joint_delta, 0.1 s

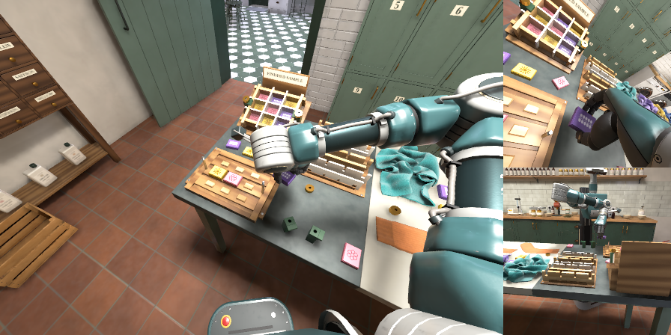R joints 102 42 -108 131 63 -104 133, 442 -140 122, 1 -3 -100, 70 -72 3, 37, tips 15 20 124, 23 72 125, 6 72 125, -10 40 63, -20 36 58. Torso joints 639. Base. Camera 129 -11 555, 62 -6 -78, -10 -99 0

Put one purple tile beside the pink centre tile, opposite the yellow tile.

R523405489449517543481485t501516496i499493498m500493498r500500500l501500500
